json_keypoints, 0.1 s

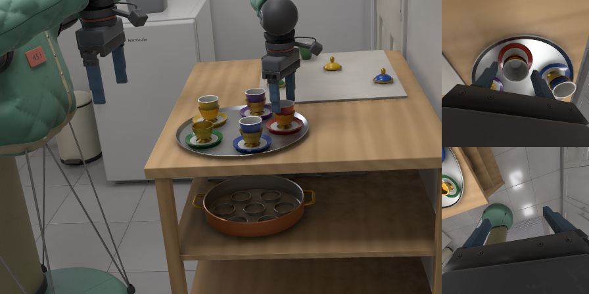R 513 -431 243, 0 0 -100, 0 -100 0, 110. L 794 -73 75, 0 0 -100, -34 -94 0, 70. Base. Camera 973 -1500 594, -21 89 -40, 98 19 -9
{"right": {"points": [513.1, -430.8, 362.7, 513.1, -366.2, 242.5, 513.0, -496.2, 242.9]}, "left": {"points": [794.2, -73.6, 195.1, 778.9, -115.7, 75.1, 809.3, -31.2, 75.1]}, "base": [0.0, 0.0, 0.000]}

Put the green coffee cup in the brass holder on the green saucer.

{"right": {"points": [512.8, -431.5, 362.6, 512.8, -366.9, 242.4, 512.7, -496.9, 242.8]}, "left": {"points": [794.5, -62.2, 219.6, 779.2, -104.2, 99.6, 809.5, -19.8, 99.7]}}
